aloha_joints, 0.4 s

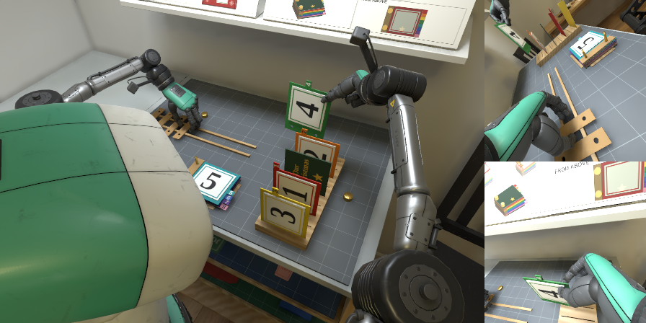R joints 107 4 -70 51 -83 57 -136, 652 165 234, -28 67 -68, 95 30 -10, 0, tips 15 39 124, 16 54 125, 6 45 63, -10 42 56, -22 41 51. L joints 68 90 -59 73 128 -82 -86, 441 538 28, 0 1 -100, -43 90 0, 33, tips 15 -23 124, 23 -71 125, 6 -71 125, -10 -41 66, -22 -39 60. Torso joints 160. Base. Camera 142 -237 667, 38 59 -71, 81 -59 -6
[1.195, 1.577, -1.035, 1.280, 2.237, -1.422, -1.499, 0.35, 0.015, -0.023, 0.124, 0.023, -0.071, 0.125, 0.006, -0.071, 0.125, -0.010, -0.041, 0.066, -0.022, -0.039, 0.060, 1.860, 0.068, -1.223, 0.888, -1.454, 0.997, -2.370, 0.00, 0.015, 0.039, 0.124, 0.016, 0.054, 0.125, 0.006, 0.045, 0.063, -0.010, 0.042, 0.056, -0.022, 0.041, 0.051, 0.160, 0.000, 0.000, 0.000]

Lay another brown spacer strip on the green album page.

[1.178, 1.572, -1.048, 1.272, 2.249, -1.400, -1.522, 0.25, 0.015, -0.027, 0.124, 0.023, -0.065, 0.125, 0.006, -0.064, 0.125, -0.010, -0.041, 0.066, -0.021, -0.039, 0.060, 1.915, 0.074, -1.349, 1.114, -1.551, 0.933, -1.754, 0.00, 0.018, 0.052, 0.119, 0.018, 0.041, 0.120, 0.006, 0.045, 0.063, -0.011, 0.042, 0.056, -0.022, 0.042, 0.051, 0.161, 0.000, 0.000, 0.000]
